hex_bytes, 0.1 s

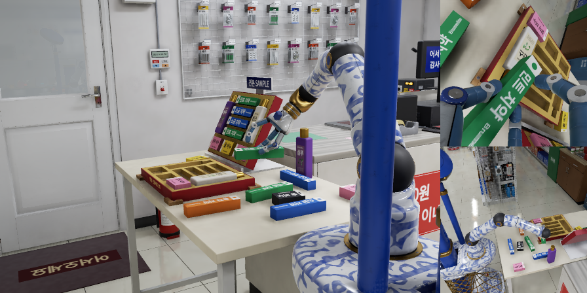R 116 295 1406, -71 70 -9, -45 -35 82, 44, tips 0 -26 146, 34 20 147, -20 14 146. Base. Camera 436, -1 20 98, 100 3 0

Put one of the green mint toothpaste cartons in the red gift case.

8158C688B70A76C916CB4800800800800800800800800800800800800
